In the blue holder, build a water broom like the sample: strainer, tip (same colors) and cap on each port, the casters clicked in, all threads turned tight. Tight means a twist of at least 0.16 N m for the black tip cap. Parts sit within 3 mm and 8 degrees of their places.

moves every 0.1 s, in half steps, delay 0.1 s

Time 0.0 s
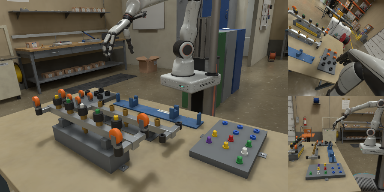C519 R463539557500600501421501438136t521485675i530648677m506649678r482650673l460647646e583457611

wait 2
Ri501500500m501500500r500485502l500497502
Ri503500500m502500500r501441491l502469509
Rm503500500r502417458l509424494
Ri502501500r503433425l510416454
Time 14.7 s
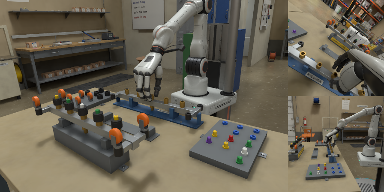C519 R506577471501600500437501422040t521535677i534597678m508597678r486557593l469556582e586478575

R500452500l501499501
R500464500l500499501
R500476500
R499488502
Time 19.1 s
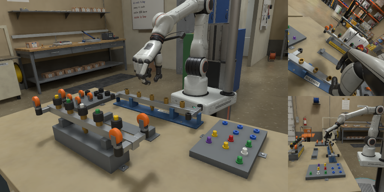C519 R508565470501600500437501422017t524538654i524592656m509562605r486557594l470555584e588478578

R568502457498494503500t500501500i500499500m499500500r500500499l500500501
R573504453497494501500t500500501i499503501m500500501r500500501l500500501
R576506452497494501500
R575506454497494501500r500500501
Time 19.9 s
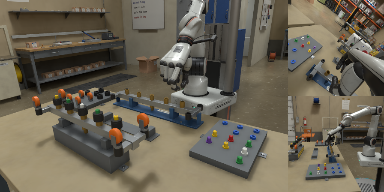C519 R539568450498600497444497417015t524541654i524593656m509561605r486557594l469556585e582478578

R572518455497494501500
R572520455497494501500
R569522455496494499500
R568528457496494499500
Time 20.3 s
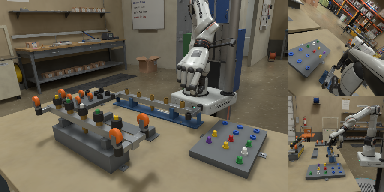C519 R553572441496600496447495415015t524541654i524593656m509561605r486557594l469556585e580478572

R567534458496494499500
R564542459498494499500
R558550464498496499500
R544558474496496499500
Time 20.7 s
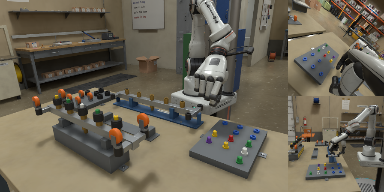C519 R568579431496600495451493413015t524541654i524593656m509561605r486557594l469556585e579478562

R525558485
R511544495
R503520499
hold
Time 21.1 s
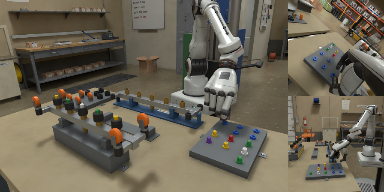C519 R576592426496600493453492412015t524541654i524593656m509561605r486557594l469556585e581479552

hold
R498498503500500500500
R499498502
hold
R498502499
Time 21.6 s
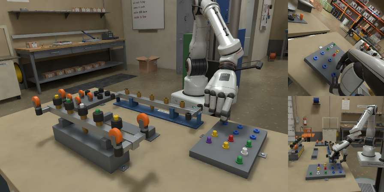C519 R575592426496600493453492412015t524541654i524593656m509561605r486557594l469556585e580479552

R498510499
R498516499
R498518499
R499516502
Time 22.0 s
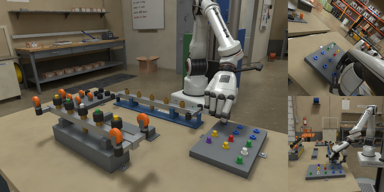C519 R575594426496600493453492412015t524541654i524593656m509561605r486557594l469556585e581479551

R499510502
R499504502
R499502502
hold
hold
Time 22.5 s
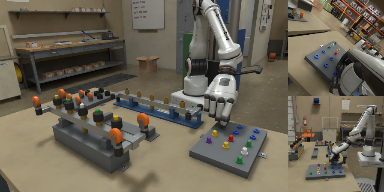C519 R575596426496600493453492412015t524541654i524593656m509561605r486557594l469556585e581479549

Rt501505500i501495500
hold
Ri500495500
Ri500495500
Rt500501501
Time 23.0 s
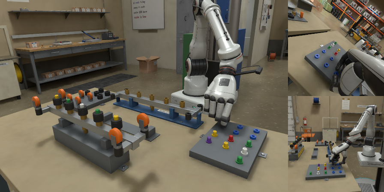C519 R575597426496600493453492412007t525546654i525587656m509561605r486557594l469556585e581479549

Rt500498501i501495500
Rt500497501i501495500
Ri501495500
Rt500500501i499500500
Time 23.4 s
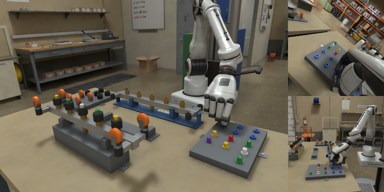C519 R575597425496600493453492412005t525545654i526582657m509561605r486557594l469556585e581479549

Rt500505499i500498498m500500499r500500498l501500499
Rt501508498i501495497m500500496r500500496l501500496
Rt501509497i502492496m500499495r500500496
R499492502m500500495r500500496l501501496
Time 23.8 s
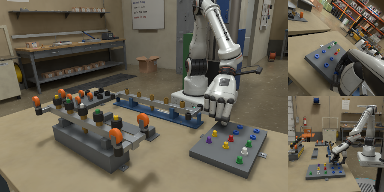C519 R575597425496600493453492412003t525547654i526581656m509561602r486557591l470556582e581479549

R499478502t500509497i501491496m500500495r500500496l501501496
R499466502m500500495r500500496
R501460503m500500496r500501496l500501497
R490454508t501509497m500500496r500501496l500501497
